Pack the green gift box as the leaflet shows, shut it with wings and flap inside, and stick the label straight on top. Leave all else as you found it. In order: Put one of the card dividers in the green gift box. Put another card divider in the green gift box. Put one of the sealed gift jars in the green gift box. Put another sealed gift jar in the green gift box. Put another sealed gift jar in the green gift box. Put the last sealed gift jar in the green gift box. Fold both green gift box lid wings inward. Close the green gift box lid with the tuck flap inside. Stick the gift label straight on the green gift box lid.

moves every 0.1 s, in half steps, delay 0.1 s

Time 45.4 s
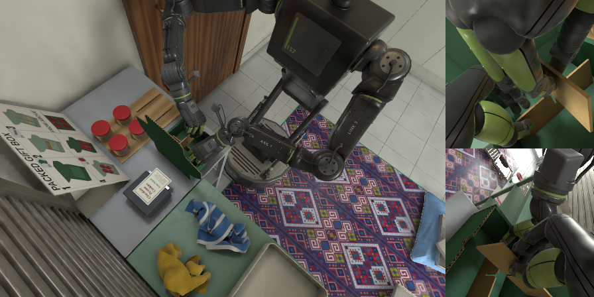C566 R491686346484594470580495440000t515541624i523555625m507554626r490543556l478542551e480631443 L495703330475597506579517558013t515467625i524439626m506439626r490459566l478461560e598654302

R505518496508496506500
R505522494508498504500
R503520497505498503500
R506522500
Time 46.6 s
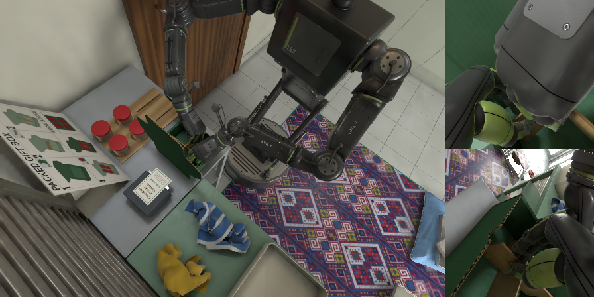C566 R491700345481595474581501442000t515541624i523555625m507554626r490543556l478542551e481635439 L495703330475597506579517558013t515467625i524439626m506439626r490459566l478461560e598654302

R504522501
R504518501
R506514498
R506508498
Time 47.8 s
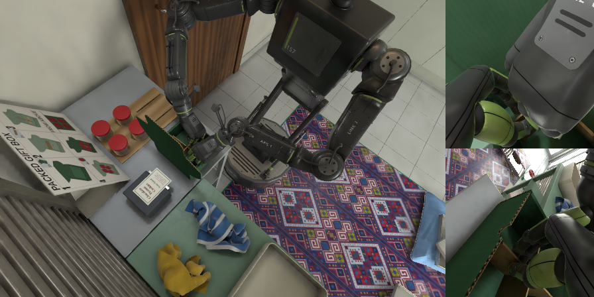C566 R492704345481595474581500442000t515541624i524555625m506554626r490543556l478542551e481637438 L495703330475597506579517558013t515467625i524439626m506439626r490459566l478461560e598654302

Rt500502499i500499499m500499499
Rt500498500i500502500m500502500
Rt500497500i500504500m500504500
Rt500493500i500507500m500507500r500500501l500500501
Rt500491500i500508500m500508500r500498504l500498504
Rt500494500i500504500m500505500r500499503l500499503
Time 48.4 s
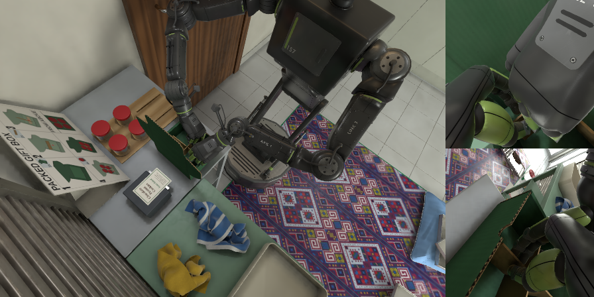C566 R492705345481595474581500442009t515536625i524560625m507559626r490543556l478542551e481637438 L495703330475597506579517558013t515467625i524439626m506439626r490459566l478461560e598654302

Rr500498506l501498505
R504496501r500499505l500500503 L504496499
R504482501502500499500r500500504l500500503 L504476499
R504466505r500500502l500500502 L506458498503500501500
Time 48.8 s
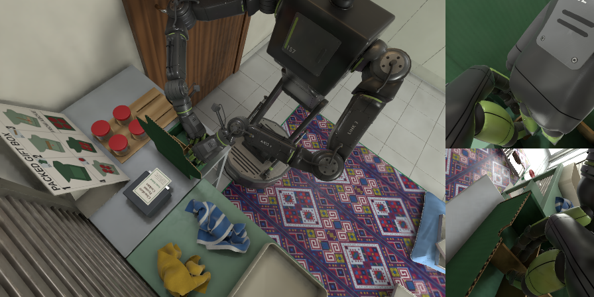C566 R492704345481595474581500442017t515531625i524563625m506563626r490540563l478540556e481637438 L496702330475597506579517558013t515467625i524439626m506439626r490459566l478461560e598653302

R502452518r500500502 L511454495508498504500
R501446529l501500501 L519460488513496507500
R501452531r500500502l501500501 L527466479520494511500
R501466525 L534472475525494513500e527498485
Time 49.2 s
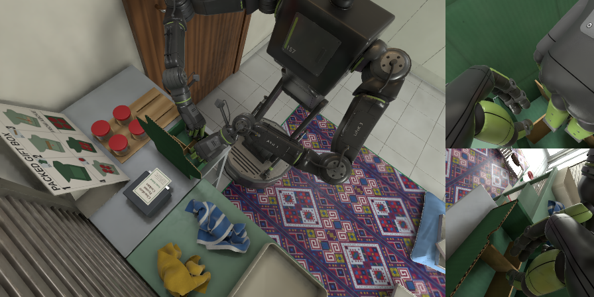C566 R491692351481595474581500442017t515531625i524563625m506563626r490541565l479540558e480632445 L498691328470594514577515562013t515467625i524439626m506439626r490459566l478461560e604651298

R502484512 L537476472529492514500e533498486
R503496501l500499501 L537474470530492516500
L537474470530492516500
L536474474529492514500
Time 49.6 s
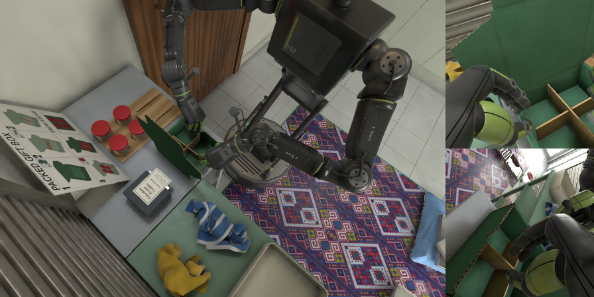C566 R490690352481595474581500442017t515531625i524563625m506563626r490541566l479539559e480630447 L505685323460587530572510569013t515467625i524439626m506439626r490459566l478461560e615651294

L536474474529492514500
L534476475528492515500
L527482479523494512500
L521488485515496508500
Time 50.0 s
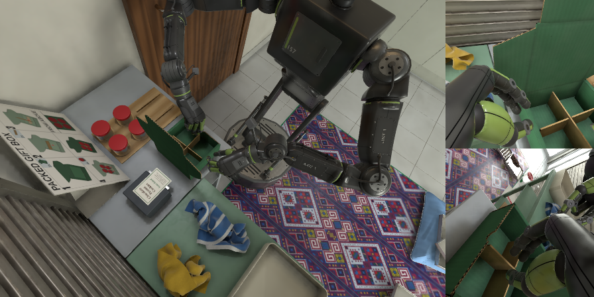C566 R490690352481595475581500442017t515531625i524563625m506563626r490541566l479539560e480630447 L511679318449574544567502574013t515467625i524439626m506439626r490459566l478461560e628651291

hold
hold
hold
hold
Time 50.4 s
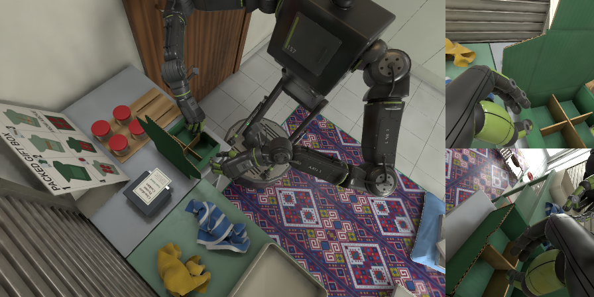C566 R490690352481595475581500442017t515531625i524563625m506563626r490541566l479539560e480630447 L513677317447571547566500575013t515467625i524439626m506439626r490459566l478461560e632651291

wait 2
Rt500498500i500503501m500498499
Rt500487502i499516503m499489490
Rt500472502i498531502m499481472
Rt500464499i495535498m499483458
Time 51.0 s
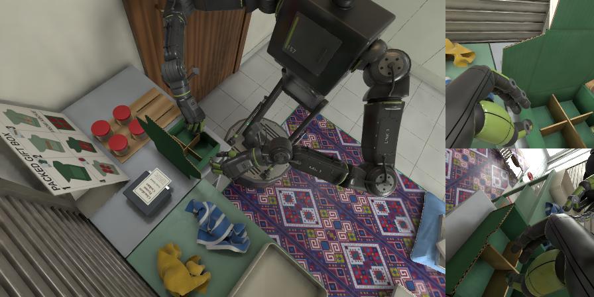C566 R490690352481595475581500442025t515524626i523572628m506556620r490541566l479539560e480630447 L513677317447571546566500575013t515467625i524439626m506439626r490459566l478461560e632651291

Rt501469497i495527496m501492464
Ri494514496
Ri496506498m501499493
Rt500497499m500500495
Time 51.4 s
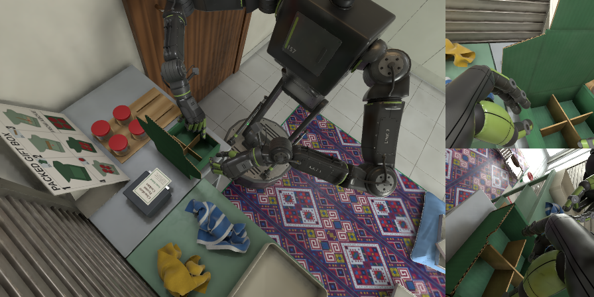C566 R490690352481595475581500442069t515489623i516603625m506543578r490541566l479539560e480630447 L513677317447571546566500575013t515467625i524439626m506439626r490459566l478461560e632651291

Rm500501496
hold
hold
R495500504501508497500t500504501i500499500
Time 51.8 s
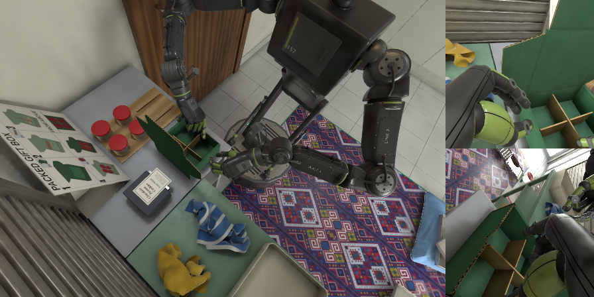C566 R490690352481595475581500442072t515488623i515605624m506544574r490541566l479539560e480630447 L513677317447571546566500575013t515467625i524439626m506439626r490459566l478461560e632651291

R483500507501518496500t500503501i500497501
R470500511502526493500
R464500513504530492500
R460500514504532492500
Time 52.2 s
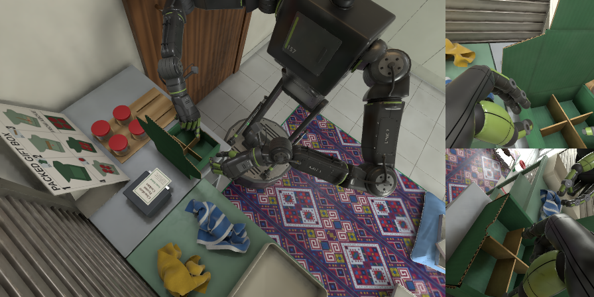C566 R485690354482596479571498430067t515490624i516601625m506544574r490541566l479539560e480630449 L513677317447571546566500575013t515467625i524439626m506439626r490459566l478461560e632651291

R460500514501534491500e504494534
R460500514501534491500e504490532
R460500514503534491500
R460500514503534491500
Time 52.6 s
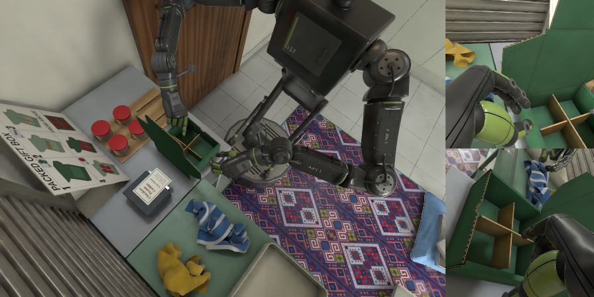C566 R475690358484598485551496414067t515491624i516601625m506544574r490541566l479539560e480628454 L513677317447571546566500575013t515467625i524439626m506439626r490459566l478461560e632651291

R460500514504534492500
R460500512504534492500
R460500514501532491500
R460500514501532491500
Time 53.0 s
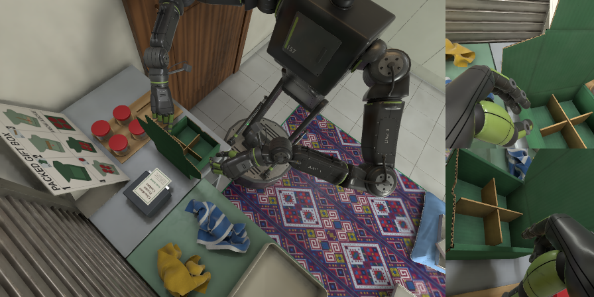C566 R465690361488599492527495404067t515491624i516601625m506544574r490541566l479539560e481627456 L513677317447571546566500575013t515467625i524439626m506439626r490459566l478461560e632651291

R460500514504534492500
R462500514504534492500
R463500516503534491500
R460498514503534491500
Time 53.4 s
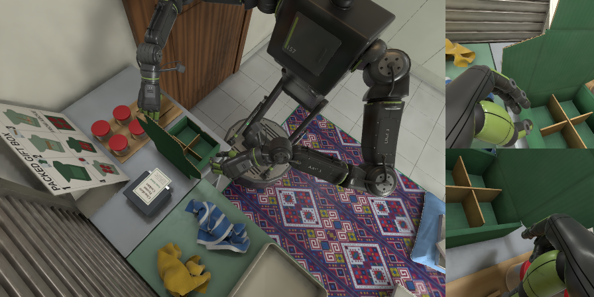C566 R455690365493600497501497400067t515491624i516601625m506544574r490541566l479539560e481626458 L513677317447571546566500575013t515467625i524439626m506439626r490459566l478461560e632651291

R460498512502532493500t500506500i500496500
R461498504502528493500
R462496491502524493500t500505500e493496479
R460492464503516497500
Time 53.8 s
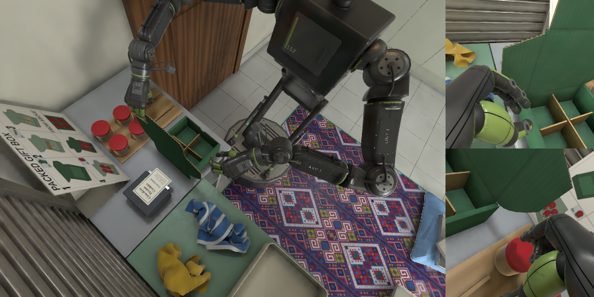C566 R445689367499600499477499403058t515496624i516594627m506544574r490541566l479539560e481625457 L513677317447571546566500575013t515467625i524439626m506439626r490459566l478461560e632651291

R461490447502506499500i499504498
R475504453
R489516472t500504501i500506499
R499514490t500509501i500501500m500500498r500500498l500501499
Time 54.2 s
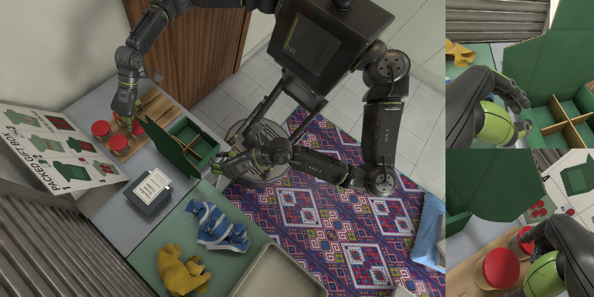C566 R437690358501600501472501404057t515497624i515593627m506544574r490541566l479539560e479625445 L513678317447571546566500575013t515467625i524439626m506439626r490459566l478461560e632651291

Rt499500500i500504498m500500501r500499500l500501500
Ri500502499m500500501
Rt500495499i500503498m500500501r500500501l500500501
hold
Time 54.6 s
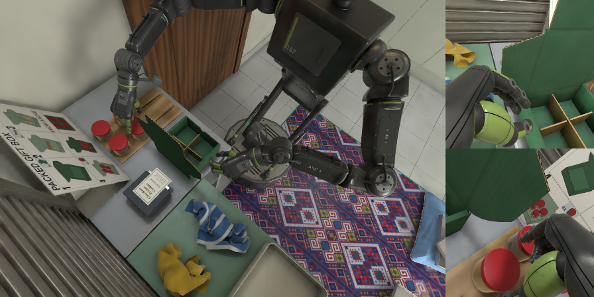C566 R437691357500600500472500404055t515499625i515594627m506544575r490540566l478540559e479626443 L513677318447571546566500575013t515467625i524439626m506439626r490459566l478461560e632651291

Ri500504498
Ri500506498
R506498500t500506501i500502499m500500499r500500499l501500499
Rt500500501i500504498m500500499r499500500l501500500
Rt500499500m500499500
Ri500505498m500500501
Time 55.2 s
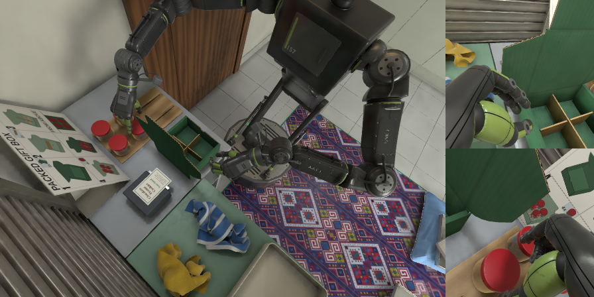C566 R437690357500600500472500404055t515498625i515593627m506543574r490540566l479539560e479626443 L513677317447571546566500575013t515467625i524439626m506439626r490459566l478461560e632651291

Ri500505498
Rr501500500
R506508500t500501500i500501499
R508526500t500507501i500503500m500500499r500500499l500500499
R510542499t500505500i500501498r499500500l500499500
R508546500i500505499
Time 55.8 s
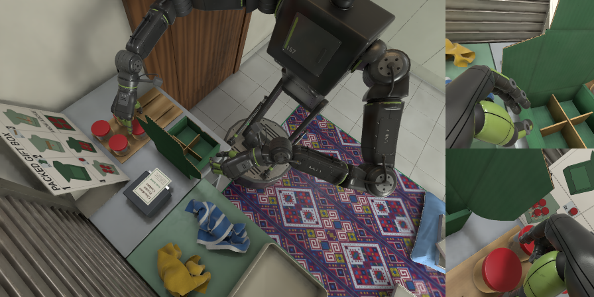C566 R437693357500600500472500404054t515499625i515592627m506544575r490540566l479539560e479627443 L513677317447571546566500575013t515467625i524439626m506439626r490459566l478461560e632651291

R506536498t500509500i500496501m500500498r500500498l500500498
R506518500t500499500i500499499m500500501r501500500l501500500
Rt500498500i500500499m500500501
Rt500499500i500504499m500500501r500500501l500500501
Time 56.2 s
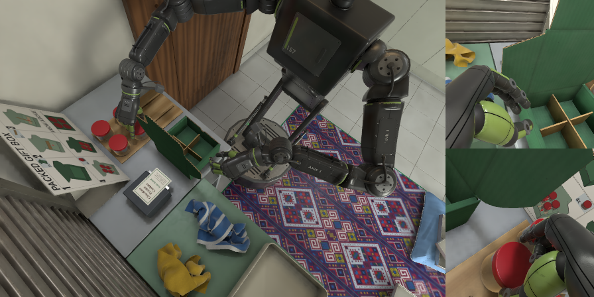C566 R437701357501600500472501404046t515506625i515592627m506544573r490540565l479539558e480631441 L513678317447571546566500575013t515467625i524439626m506439626r490459566l478461560e632651291

Rt500511500i500499501m500500498r500501498l500501499
Rt500507500i500493500m500500501r499500500l499500500
Rt500508500i500492499m500500501r500500501l500500501
Rt500495499m500500501
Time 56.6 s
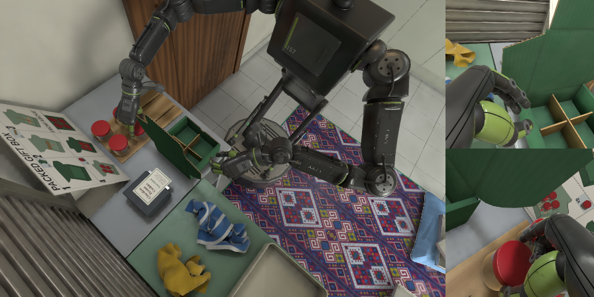C566 R437701357500600500472500404042t515511625i515592627m506544573r490540565l479539559e480631441 L513677317447571546566500575013t515467625i524439626m506439626r490459566l478461560e632651291

Rt500504499i500503500l501500500
Rt500511499i500497502m500500497r500500497l501500497
Rt501523497i501485500
Rt501519498m500500497
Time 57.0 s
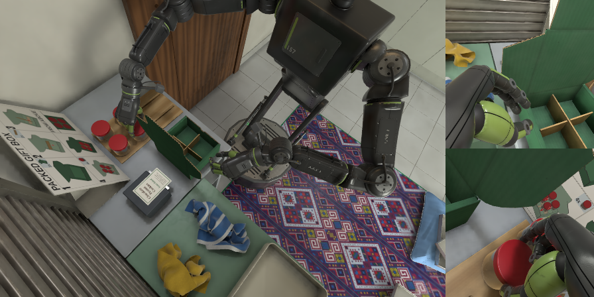C566 R437701357500600500472500404040t515513624i515591626m506544574r490540566l479539559e480631441 L513677317447571546566500575013t515467625i524439626m506439626r490459566l478461560e632651291

Rt501516498i501483499m500500497r500500497l501500497
Rm500500497
Rm500500497r500500497
Rm500500497r500500497l500500498
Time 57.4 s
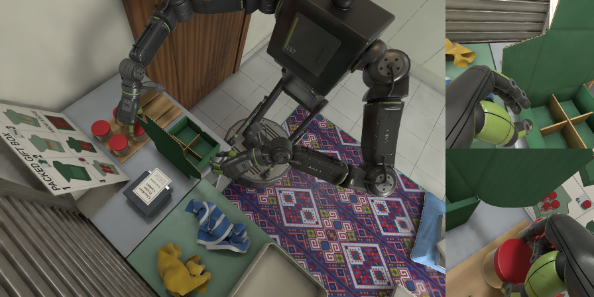C566 R437701357500600500472501404037t515514624i515590626m506544570r490540562l479539555e480631441 L513677317447571546566500575013t515467625i524439626m506439626r490459566l478461560e632651291

hold
R508490500m500500497r500501497l500500498
R508468500
R506442500m500500497l500501498
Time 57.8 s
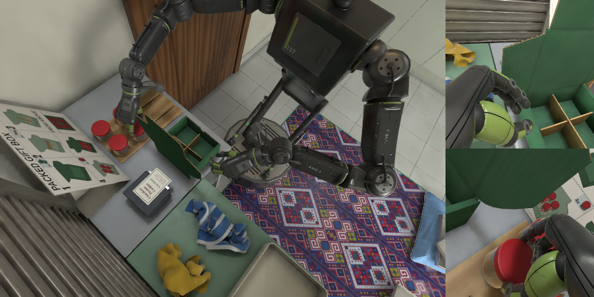C566 R437699357500600501472501404037t515514624i515590626m506544566r491540558l479539553e480631441 L513678317447571546566500575013t515467625i524439626m506439626r490459566l478461560e632651291

R507418502e496468522
R511418515m500501498r499501499e499466536
R516440543
R527468559m500501499r499501499l500501500
